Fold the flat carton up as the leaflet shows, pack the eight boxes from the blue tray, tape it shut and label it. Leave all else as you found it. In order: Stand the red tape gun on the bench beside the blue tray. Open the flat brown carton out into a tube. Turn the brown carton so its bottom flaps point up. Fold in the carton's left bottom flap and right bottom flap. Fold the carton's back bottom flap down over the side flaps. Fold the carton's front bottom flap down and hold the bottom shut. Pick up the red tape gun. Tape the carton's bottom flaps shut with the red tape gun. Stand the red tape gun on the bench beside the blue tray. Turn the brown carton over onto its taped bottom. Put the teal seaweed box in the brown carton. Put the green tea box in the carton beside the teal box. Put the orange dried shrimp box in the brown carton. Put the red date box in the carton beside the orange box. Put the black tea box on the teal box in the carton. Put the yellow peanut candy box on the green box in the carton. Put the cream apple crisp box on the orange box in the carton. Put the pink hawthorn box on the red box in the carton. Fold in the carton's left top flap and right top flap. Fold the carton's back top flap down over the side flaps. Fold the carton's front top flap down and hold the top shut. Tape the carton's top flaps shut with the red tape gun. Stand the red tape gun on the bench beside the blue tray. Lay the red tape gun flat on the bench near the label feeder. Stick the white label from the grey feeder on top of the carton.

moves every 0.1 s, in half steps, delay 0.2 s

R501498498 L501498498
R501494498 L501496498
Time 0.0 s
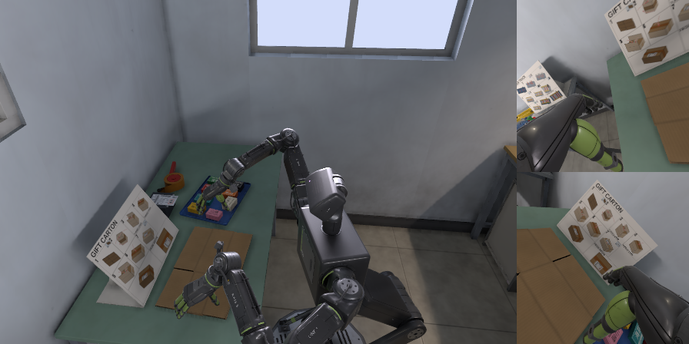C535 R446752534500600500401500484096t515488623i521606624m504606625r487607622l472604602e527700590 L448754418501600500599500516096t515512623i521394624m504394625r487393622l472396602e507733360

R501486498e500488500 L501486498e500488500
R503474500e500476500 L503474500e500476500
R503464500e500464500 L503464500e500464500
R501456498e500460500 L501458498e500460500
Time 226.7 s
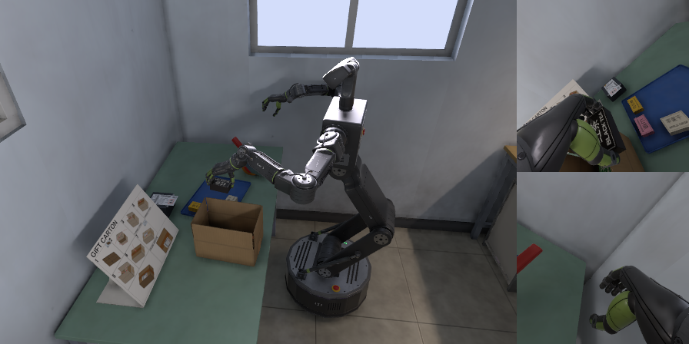C535 R510726723465593512413463531050t515514625i521580626m504579625r488580622l473581610e613705749 L454736555488599504596513475080t514501624i521406626m504406625r488406621l472408608e539695495

L496538436500498497500
L497562461498498496500
L498584480498498496500
L501598496497500495500t501490501
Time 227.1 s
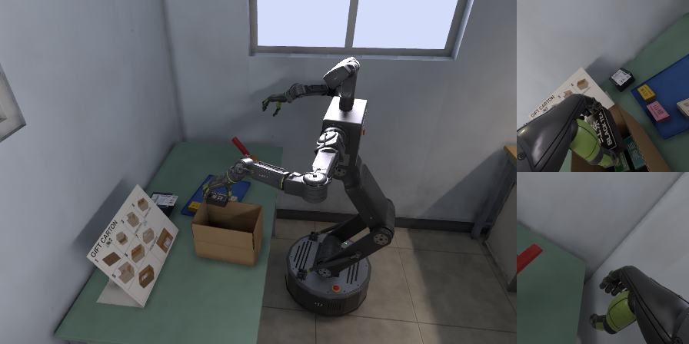C535 R510726723465593512413463531050t515514625i521580626m504579625r488580622l473581610e613705750 L452745541489599503597511477080t515501624i521406626m504406625r488406621l472408608e545692493

L502600501497500495500
L500598503500500494500
L502590501498500496500
L503578500
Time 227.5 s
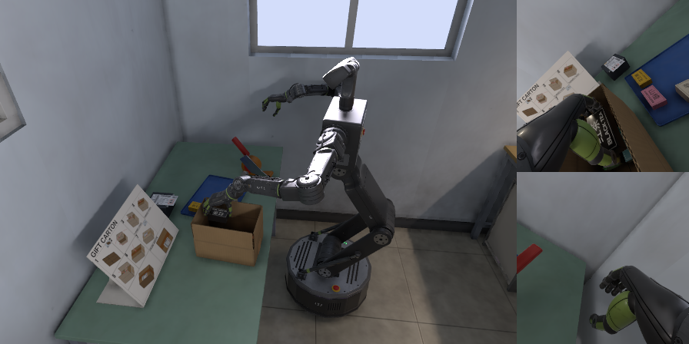C535 R510726723465593512413463531050t515514625i521580626m504579625r488580622l473581610e613705750 L452767540494600502597507477080t515501624i521406626m504406625r488406621l472408608e540697495

L503570500498500499500
L502564501
L502544501
L503518500
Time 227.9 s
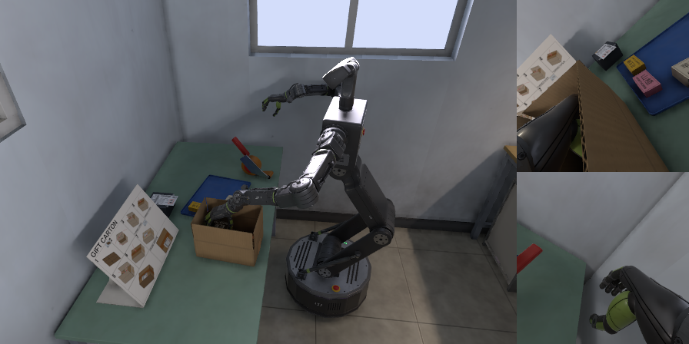C535 R510726723465593512413463531050t515514625i521580626m504579625r488580622l473581610e613705750 L452783540495600501597505476080t516501624i521406626m504406625r488406621l472408608e535703497

hold
hold
L502496501
hold
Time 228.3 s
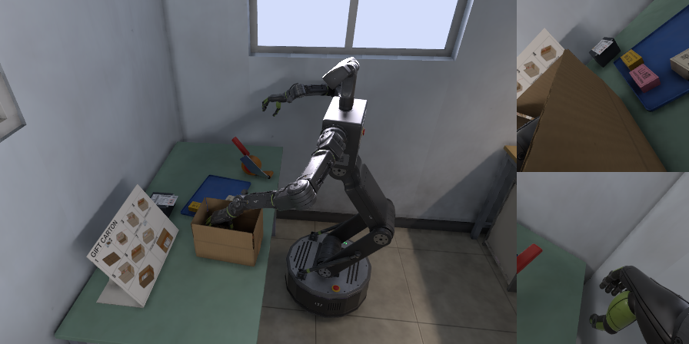C535 R510726723465593512413463531050t515514625i521580626m504579625r488580622l473581610e613705750 L452786540495600501597505477080t516501624i521406626m504406625r488406621l472408608e535704498

L500496503
L502496504
Lt501490501r499503501
hold
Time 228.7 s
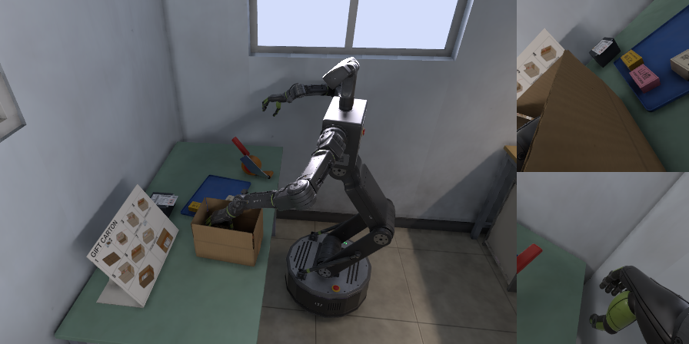C535 R510726723465593512413463531050t515514625i521580626m504579625r488580622l473581610e613705750 L452786541495600501597505477080t516501624i521406626m504406625r488406621l472408608e535704498

hold
Lt500495501i500502500m500501500r500501500
Lt499500500i501500500m500499500r501500499
Lt499502500i500498500m500498500r501497499l500499500
Lt499504500i500496500m500495500r500495500l500497499
Lt499506500i500493500m500493500r500491500l500491496
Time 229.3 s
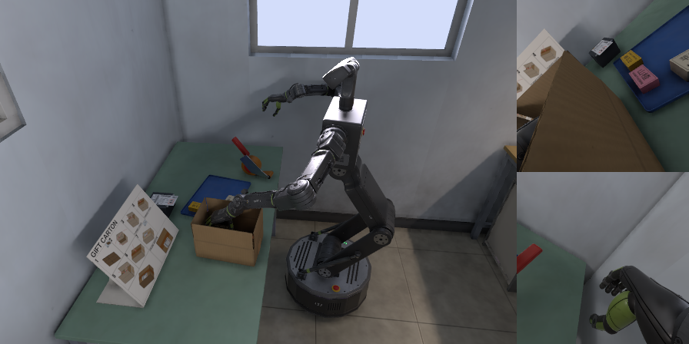C535 R510726723465593512413463531050t515514625i521580626m504579625r488580622l473581610e613705750 L452786541495600501597505477082t516503624i521405626m504405625r488406622l472408608e535704498

Lr500493500l500491495
Lt500502500i500498500r500496500
Ll500497498
hold
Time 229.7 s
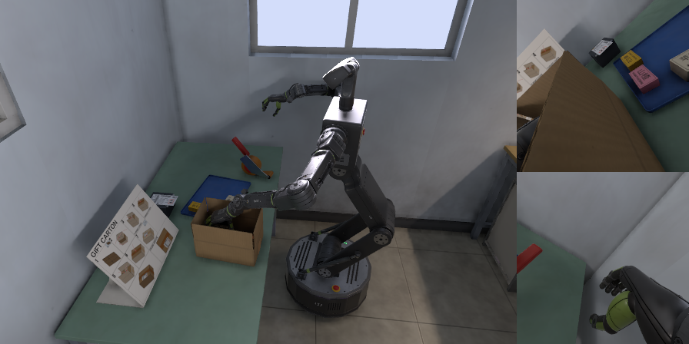C535 R510726723465593512413463531050t515514625i521580626m504579625r488580622l473581610e613705750 L452786541495600501597505477095t515509624i521398625m504399625r488398622l472401605e535704498

Li500499500
Ll499497499
hold
L501476498
L501440498
L502412501502500501500
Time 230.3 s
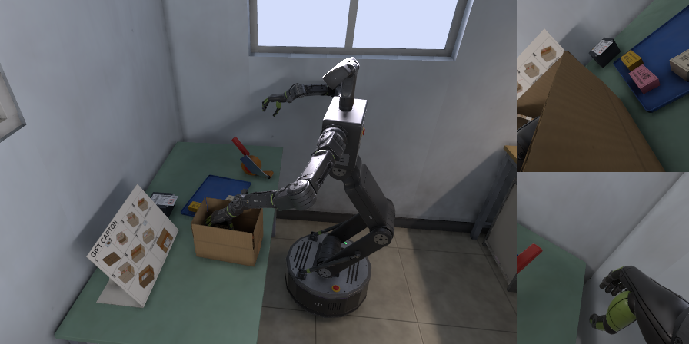C535 R510726723465593512413463531050t515514625i521580626m504579625r488580622l473581610e613705750 L452786541495600501597505477095t515508624i521399626m504398625r488397622l472399604e535703497

L503402503502500504500
L504398501502500504500
L504396498503500505500
L500398503502500507500
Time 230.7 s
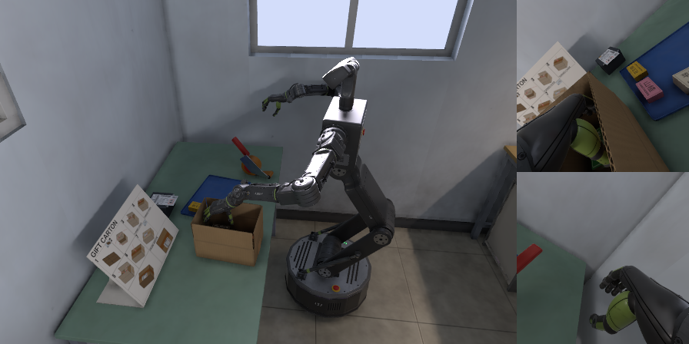C535 R510726723465593512413463531050t515514625i521580626m504579625r488580622l473581610e613705750 L452767541493600502597507477095t515508624i521399626m504398625r488397622l472398604e540696494

L495404509502500507500
L486422522
L472446539500502503500
L456470557
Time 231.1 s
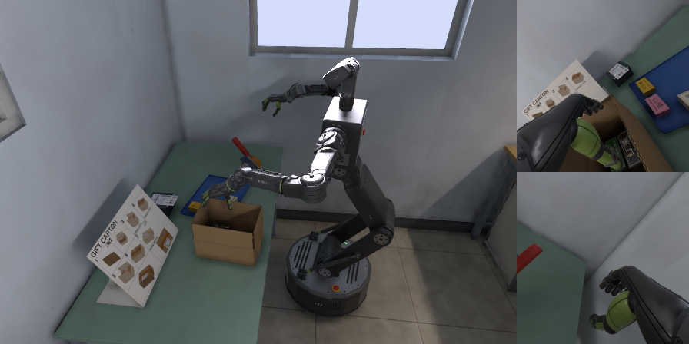C535 R510726723465593512413463531050t515514625i521580626m504579625r488580622l473581610e613705750 L451746542488599503597512477095t515508624i521399626m504398625r488397622l472398604e543693493

L445490571500504500500e424534537
L440502580500504497500e416532549
L436504585e411528561
L440510583498504499500
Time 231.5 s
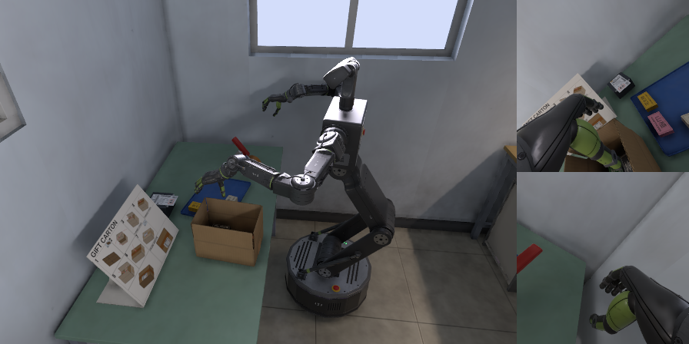C535 R510726723465593512413463531050t515514625i521580626m504579625r488580622l473581610e613704749 L441741555488599504596512474095t515508624i521399626m504398625r488397622l472398604e527700502

L444514581498504499500
L451526576500504497500
L455542572500506497500
L463558565498506496500
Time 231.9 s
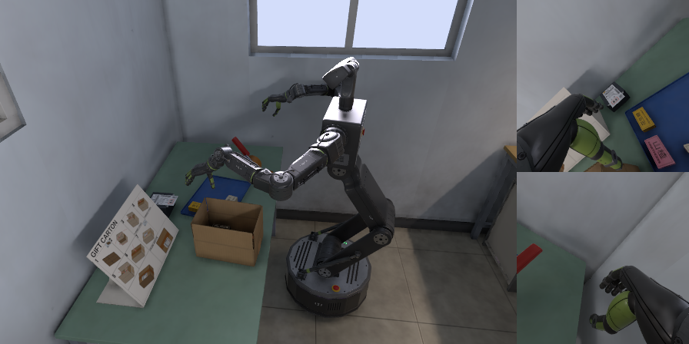C535 R510726723465593512413463531050t515514625i521580626m504579625r488580622l473581610e613704750 L428744573491600503595510472095t515508624i521399626m504398625r488397622l472398604e512706517

L469570561498506496500
L476580550498506499500
L483588538500504500500
L492594522500502500500
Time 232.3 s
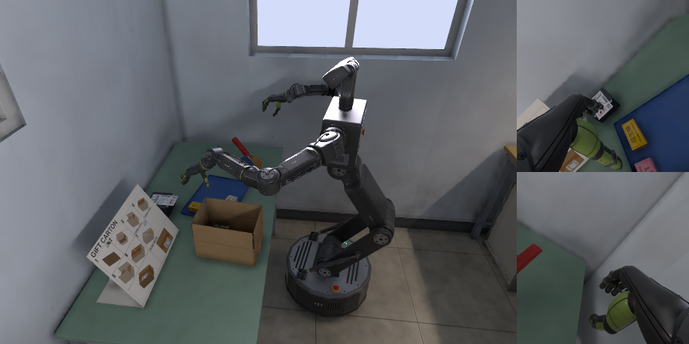C535 R510726723465593512413463531050t515514625i521580626m504579625r488580622l473581610e613704750 L420758588495600502594506467095t515508624i521399626m504398625r488397622l472398604e504713531

L499598507
L503578500e500526518
L501536498e499510510
L501502498
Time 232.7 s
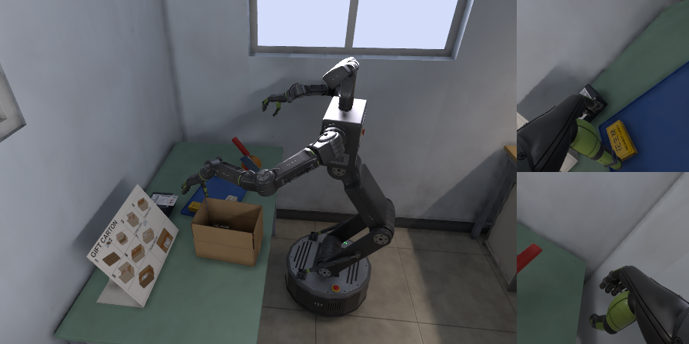C535 R510726723465593512413463531050t515514625i521580626m504579625r488580622l473581610e613704750 L418779592496600502594505466095t515508624i521399626m504398625r488397622l472398604e503721537

hold
hold
hold
hold
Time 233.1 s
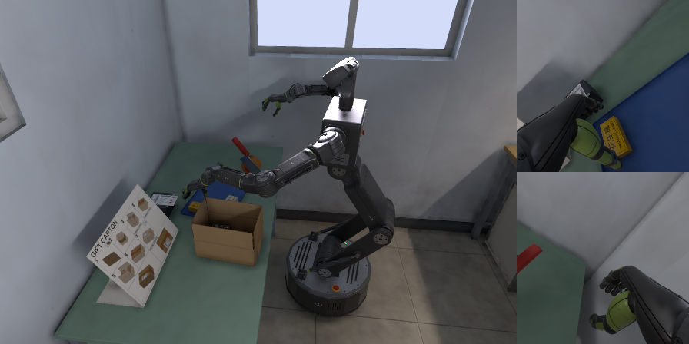C535 R510726723465593512413463531050t515514625i521580626m504579625r488580622l473581610e613704749 L418781592495600502594506466095t515508624i521399626m504398625r488397622l472398604e503721537

L501498498
hold
L501498498
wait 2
L504522498
L504548498
L504558498
L501548498
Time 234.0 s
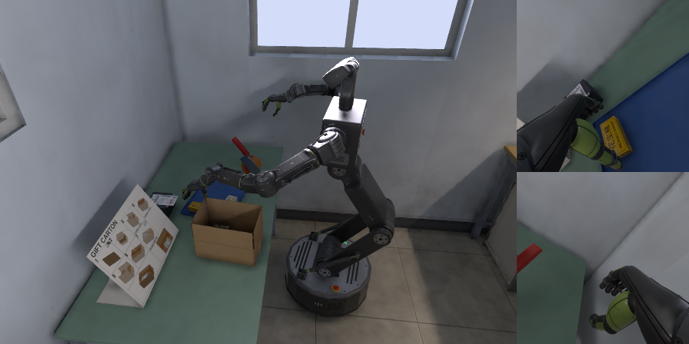C535 R510726723465593512413463531050t515514625i521580626m504579625r488580622l473581610e613704749 L418785592495600502594505466095t515508624i521399626m504398625r488397622l472398604e504723538

L503528500500502500500
hold
hold
hold
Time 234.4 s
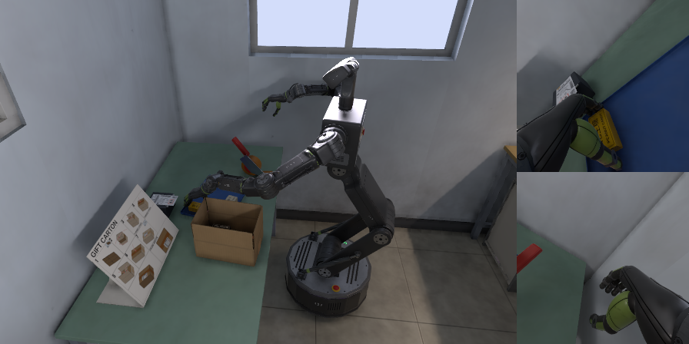C535 R510726723465593512413463531050t515514625i521580626m504579625r488580622l473581610e613704749 L418794592495600502594505465095t515508624i521399626m504398625r488397622l472398604e504726541

Lt500494500i500502500m500506500r500506500l500502501
L501498498t500488500i500509500m500512500r500512500l500507503
Lt500489500m500512500r500512500l500507503
Lt500499500i500497499m500500501r500503500l500504502
Lt500495501i500496500m500499500r500501500l500502501
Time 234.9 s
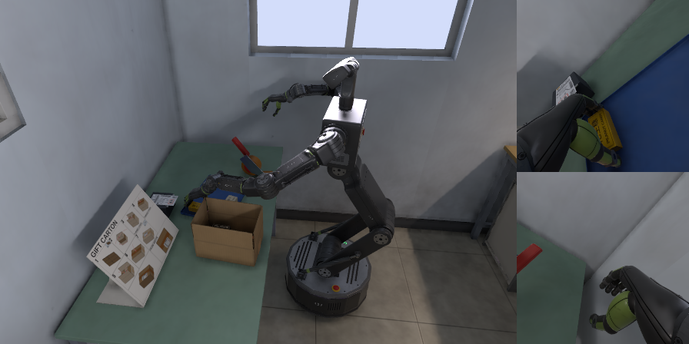C535 R510726723465593512413463531050t515514625i521580626m504579625r488580622l473581610e613704749 L418794592495600502594505465079t516500625i521405627m504406625r488406622l472403606e504726541

Lt500489502i500500501m500500499
Lt500489501m500503500
Li500504500m500503500l500501501
L501496498t499492500m500504500
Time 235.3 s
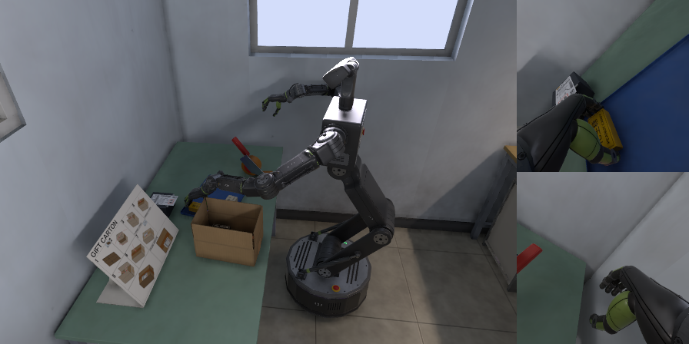C535 R510726723465593512413463531050t515514625i521580626m504579625r488580622l473581610e613704749 L419794592495600502594505465078t516498625i521404627m504406625r487406622l472406607e504726541

Lr500503500
L501490498t499492500m500504500
L501452498t499491500i500502500
L501412498m500504500l500499500
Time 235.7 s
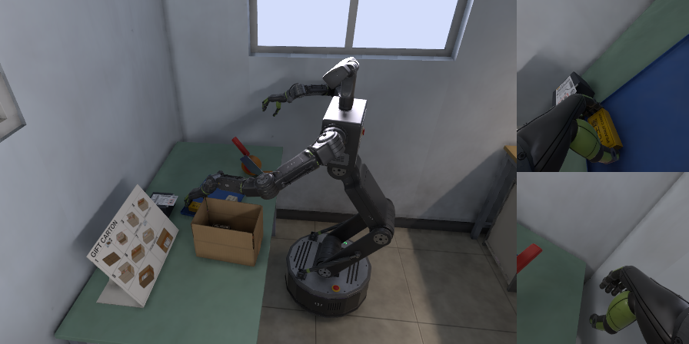C535 R510726723465593512413463531050t515514625i521580626m504579625r488580622l473581610e613704749 L418794592495600502594505465076t516497625i521405626m504406625r487407622l473408608e504726540

L504392495500498500500m500505500
L508394491500498500500i500503500l500501500e497454469
L511398481502498501500t499490500l500501500e503454463
L516402469500496503500e511462459
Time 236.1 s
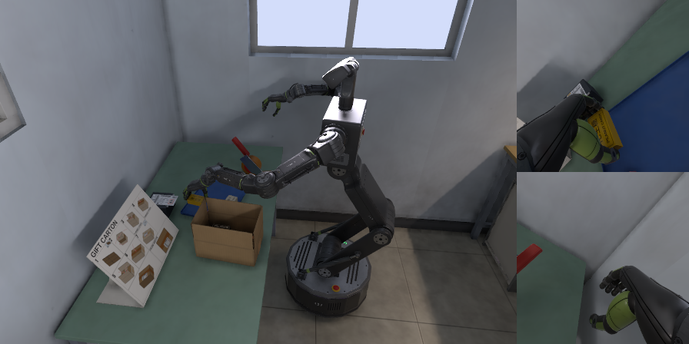C535 R510726723465593512413463531050t515514625i521580626m504579625r488580622l473581610e613704750 L419776591495600502594506466076t516497625i521406626m504407625r487407621l473408608e504718534

L519404459500494503500e516462456
L523410451502494504500t498490500
L528420445
L531432439502496501500
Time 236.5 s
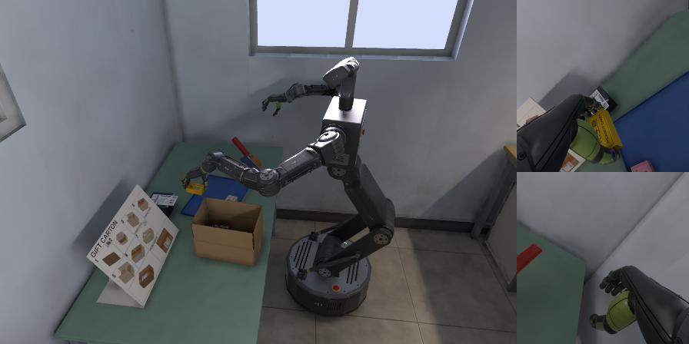C535 R510726723465593512413463531050t515514625i521580626m504579625r488580622l473581610e613704749 L422755584492600502595508469075t516497625i521406626m504407625r487407621l473409608e507709523

L534446432500494503500
L539460423500496503500
L541474414502496501500
L544484408502496501500
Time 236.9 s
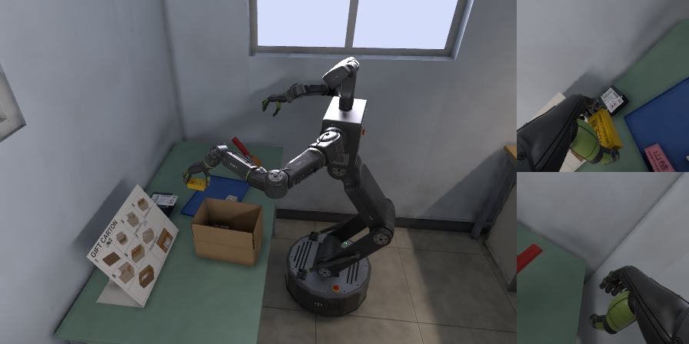C535 R510726723465593512413463531050t515514625i521580626m504579625r488580622l473581610e613704750 L428742570490599502596511473075t515497625i521406626m504407625r487407621l473409608e517704511

L546490405500498503500
L548490407500498503500
L548490407502496501500
L545494410
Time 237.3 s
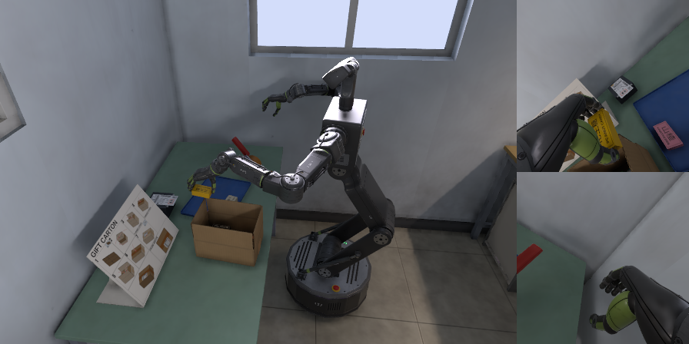C535 R510726723465593512413463531050t515514625i521580626m504579625r488580622l473581610e613704750 L437739549488599503596512475075t515497625i521406626m504407625r487407621l473409608e532698499

L540506419500498500500
L534520432
L524544450500498497500
L516566469498498496500
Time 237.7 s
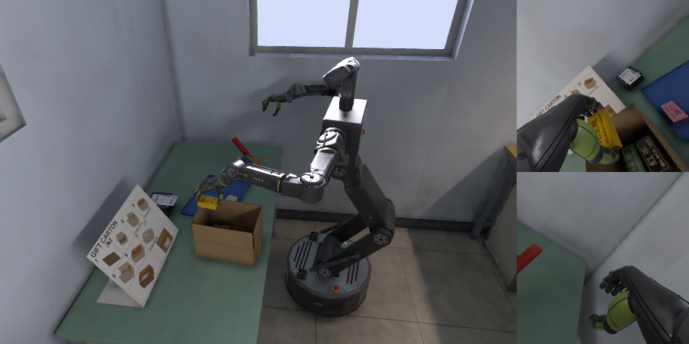C535 R510726723465593512413463531050t515514625i521580626m504579625r488580622l473581610e613705750 L446740531487599503596513477075t515497625i521406626m504407625r487407621l473409608e546691492

L506586487498500493500
L501596498498500493500
L500596503498500493500t500490501r501503500
L500590503497500495500
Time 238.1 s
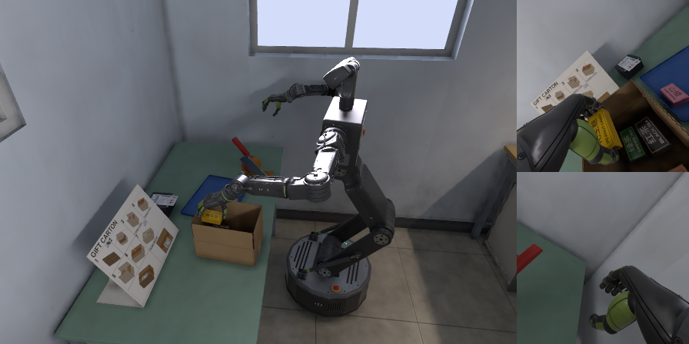C535 R510726723465593512413463531050t515514625i521580626m504579625r488580622l473581610e613705749 L449756525491600503597509477075t515497625i521406626m504407625r487407621l473409608e545693493

L502580501
L503570500498500499500
L503562500
L502554501
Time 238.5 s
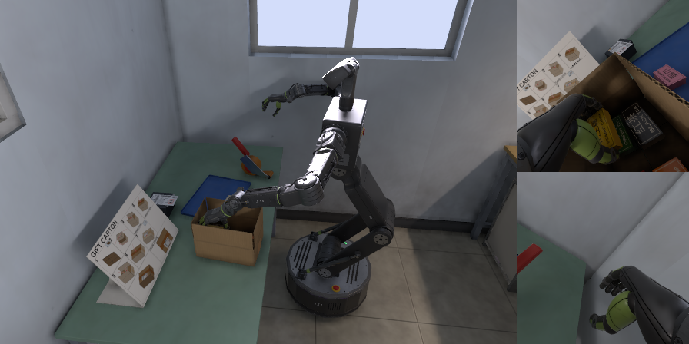C535 R510726723465593512413463531050t515514625i521580626m504579625r488580622l473581610e613705750 L449775525495600501597505477075t516497625i521406626m504407625r488407621l473409608e539698495

L502532501
hold
hold
Lt499493500m500504500r500502500
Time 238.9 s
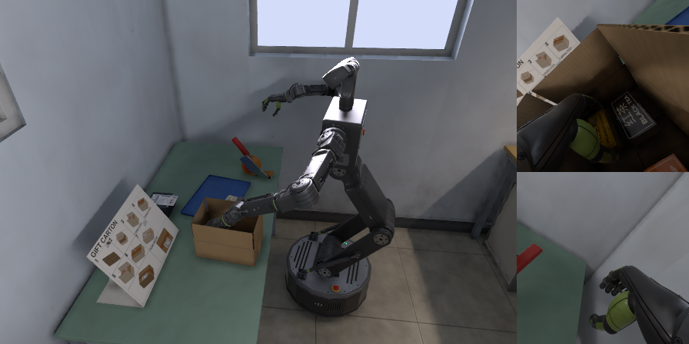C535 R510726723465593512413463531050t515514625i521580626m504579625r488580622l473581610e613705750 L449785525495600501597505477075t516497625i521406626m504407625r488407621l473409608e537701496

Lt500498500i500501500m500501500r500501500
Lt500501500i500499500m500499500r500499500l500499500
Lt500503500i500496500m500497500r500497500
Lt500504500i500496500m500496500r500496500l500497499
Ll500497499
Lm500497500r500496500l500494497
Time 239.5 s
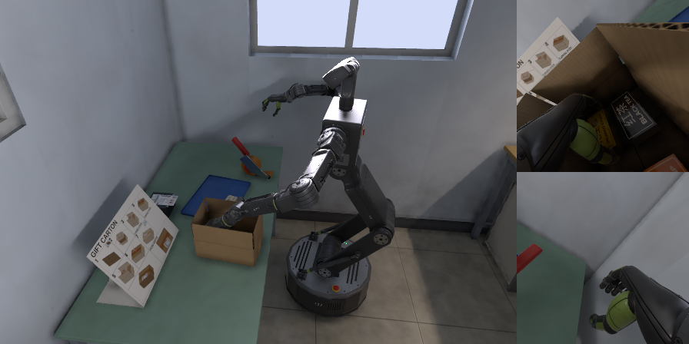C535 R510726723465593512413463531050t515514625i521580626m504579625r488580622l473581610e613705750 L449785525495600501597505477082t516500625i521403626m504404625r487404621l473407608e537701496

Lt500502500l500493497
Lt499503500i500499500l500495498
Lm500499500
Ll499499500
L502496501
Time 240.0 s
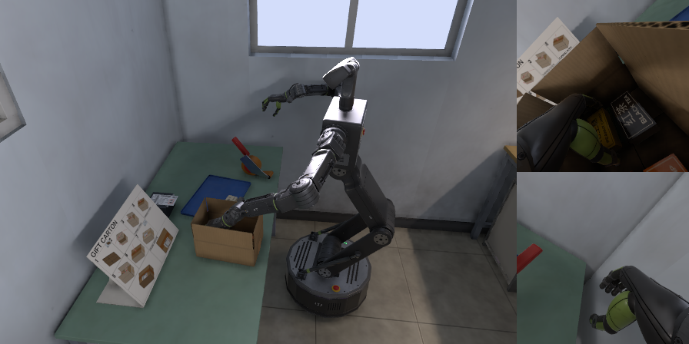C535 R510726723465593512413463531050t515514625i521580626m504579625r488580622l473581610e613705750 L449785525495600501597505477088t515505625i521401626m504401625r487400621l473400605e537701496

L502490501
L502458501
L503424500
L503406500502500501500
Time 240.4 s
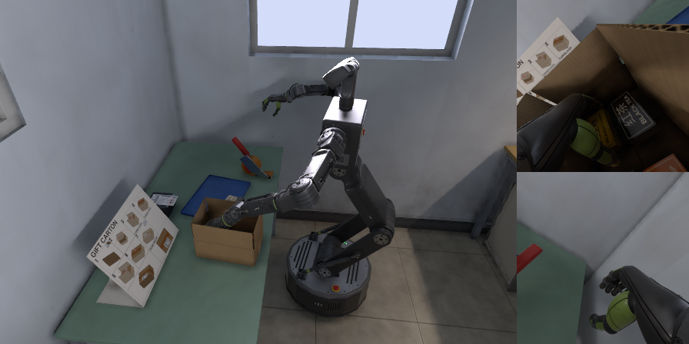C535 R510726723465593512413463531050t515514625i521580626m504579625r488580622l473581610e613705750 L449784525495600501597505477089t515505625i521401626m504401625r487400621l472402605e538700496

L503402500502500504500
L503398500502500507500
L503396503502500507500
L507406511502504507500
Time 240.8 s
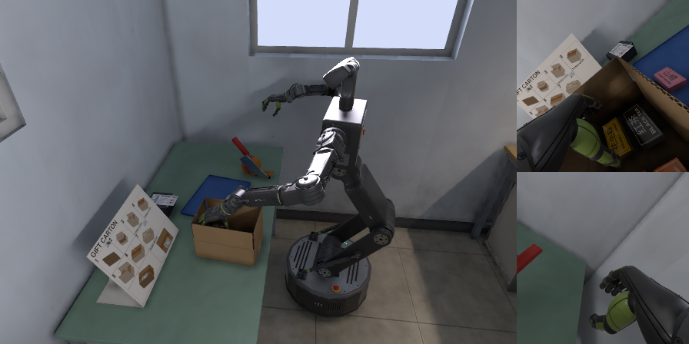C535 R510726723465593512413463531050t515514625i521580626m504579625r488580622l473581610e613705750 L449764525493600502597508477089t515505625i521401626m504401625r487400621l472402605e544693493

L509420523500508506500e519494493
L512442542499516504500
L516462558497524500500
L519480574496530499500
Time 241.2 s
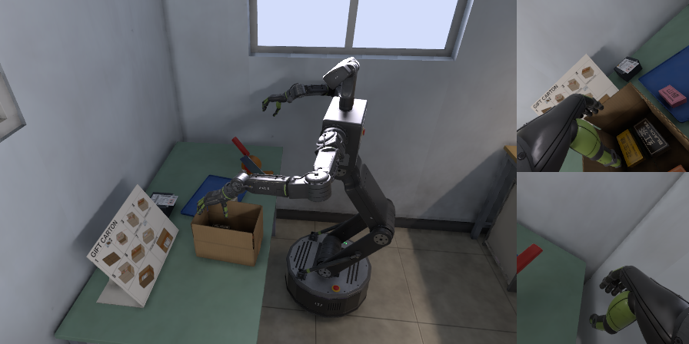C535 R510726723465593512413463531050t515514625i521580626m504579625r488580622l473581610e613705750 L450745528488599503596513473089t515505625i521401626m504401625r487400621l472402605e548691492

L523492585494534498500
L523496590494534498500
L523496590494534498500
L523496590495536496500
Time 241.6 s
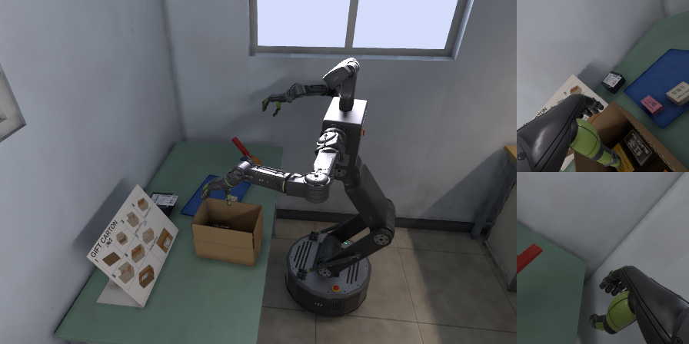C535 R510726723465593512413463531050t515514625i521580626m504579625r488580622l473581610e613705750 L454741544489599502587510451089t515505625i521401626m504401625r487400621l472402605e544693493

L524498589494536495500
L523498588494534498500e453518521
L523498585494534498500e451510524
L519500576495536496500e453514528
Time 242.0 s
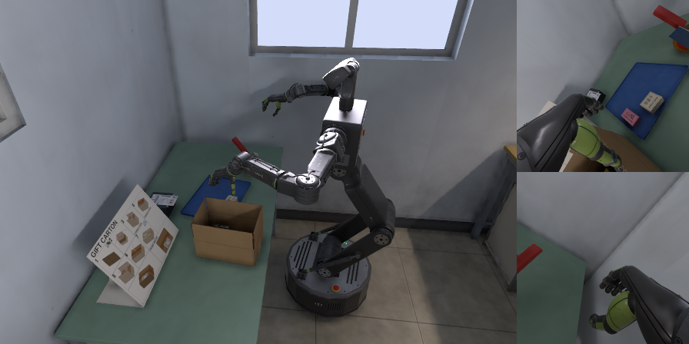C535 R510726723465593512413463531050t515514625i521580626m504579625r488580622l473581610e613705750 L460741564492600499571505430089t515505625i521401626m504401625r487400621l472402605e535697497

L515506565495536496500
L510512553494534498500
L505512544494534498500
L501516533494534498500
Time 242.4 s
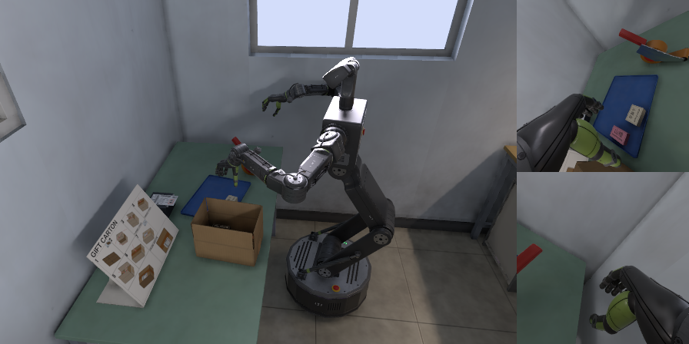C535 R510726723465593512413463531050t515514625i521580626m504579625r488580622l473581610e613704749 L463742579494600497550500413089t515505625i521401626m504401625r487400621l472402605e525701504

L499518526494534498500
L498520521494536498500
L496520520494536498500
L496522520494534495500
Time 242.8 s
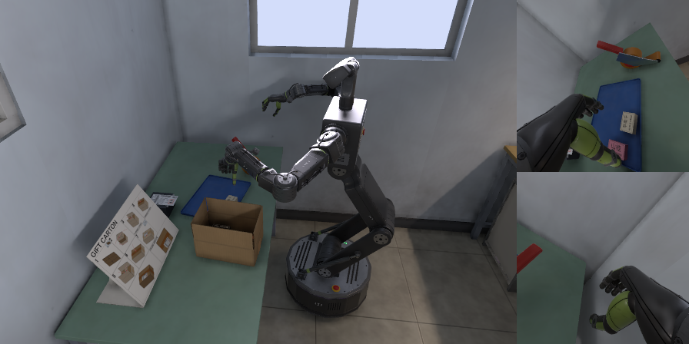C535 R510726723465593512413463531050t515514625i521580626m504579625r488580622l473581610e613704749 L463746586495600494525495403089t515505625i521401626m504401625r487400621l472402605e518705510

L496522520493534496500
L496520520494534498500
L496518520494536498500
L497520519494536498500
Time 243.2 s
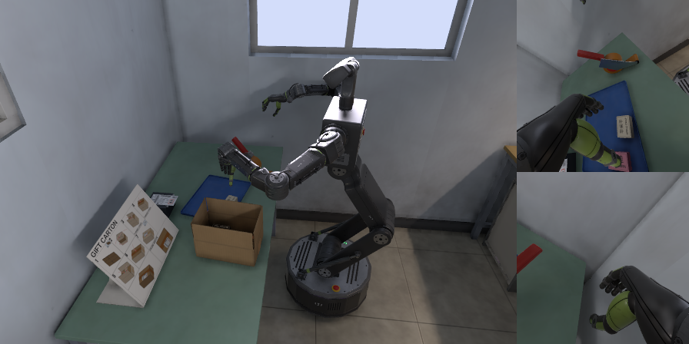C535 R510726723465593512413463531050t515514625i521580626m504579625r488580622l473581610e613704749 L462751591495599490498490400089t515505625i521401626m504401625r487400621l472402605e511708518

L497522519494534498500
L497528519494532498500e475504539
L499536517494528498500
L498552512496520499500
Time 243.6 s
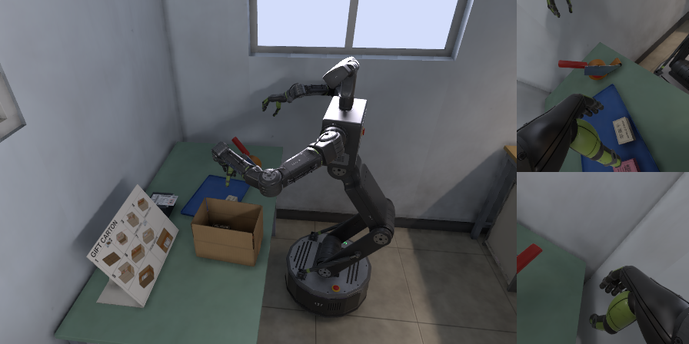C535 R510726723465593512413463531050t515514625i521580626m504579625r488580622l473581610e613704750 L461757595495599488472487405089t515505625i521401626m504401625r487400621l472402605e505710527

L500572506497512500500
L500588500500506500500
L501590498
L501558498
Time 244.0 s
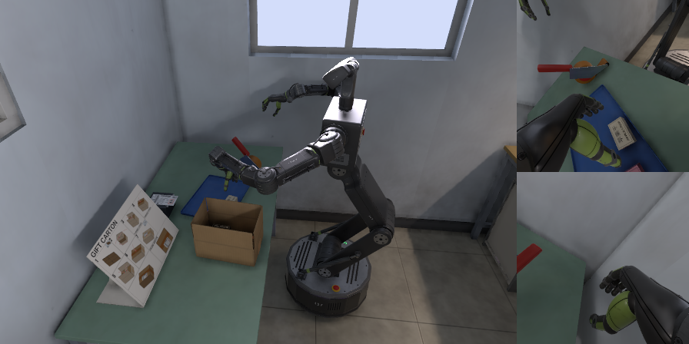C535 R510726724465593512413463531050t515514625i521580626m504579625r488580622l473581610e613704750 L460770597494599486459484410089t515505625i521401626m504401625r487400621l472402605e504716533

L503518500
hold
hold
L502524494499498502500r500501500l500499500
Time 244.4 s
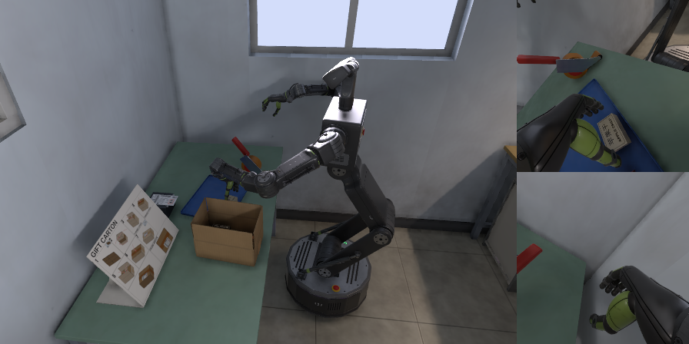C535 R510726723465593512413463531050t515514625i521580626m504579625r488580622l473581610e613704750 L460780597494599486459485410089t515505625i521401626m504401625r487400621l472402605e504719534

L502552491499496502500t500497500i500502500m500502500
L502560491t500499500i500501500m500501500
L501552496t500498500i500501500m500501500
L503532500t500501499
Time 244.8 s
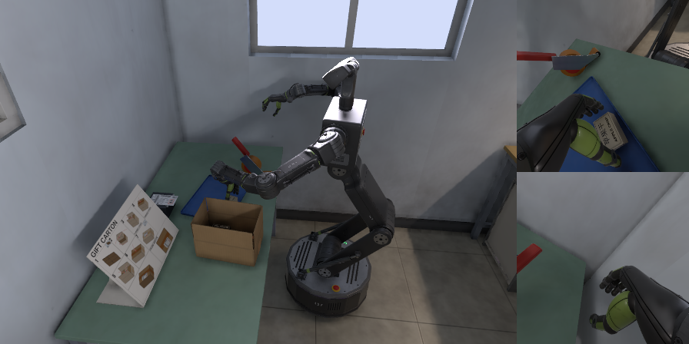C535 R510726724465593512413463531050t515514625i521580626m504579625r488580622l473581610e613704750 L461788596494599486460484410087t515504625i521402626m504402625r487401621l472401605e505723535

hold
hold
Lt500501500m500499500
Lt500493500i500505499m500506500r500507500l500502501
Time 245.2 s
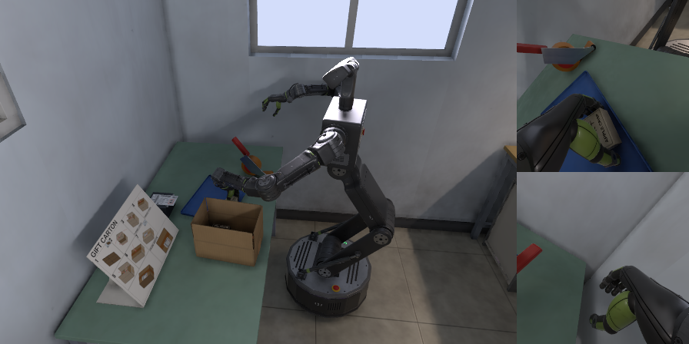C535 R510726723465593512413463531050t515514625i521580626m504579625r488580622l473581610e613704750 L461793596494599486460484410087t515504624i521402626m504402625r487401621l472401605e506725536

Lt500487500i500511499m500512500r500513500l500507503
Li500511500m500512500r500513500l500507503
Lt500497500i500501500m500501500r500506500l500508503
Lt500493501i500502501m501500500r500501500l500506502
Lt500488501i500503501m500501500r500501500
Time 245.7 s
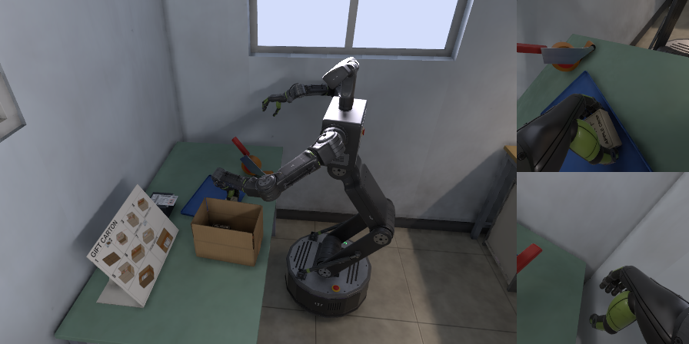C535 R510726724465593512413463531050t515514625i521580626m504579625r488580622l473581610e613704750 L461794596494599486460484410070t515496624i521411625m504411625r487412621l472407608e506725536

Lt500488500i500505500r500502500
Li500506500m500504500l500501500
hold
Lt499491500i500506500l500501500
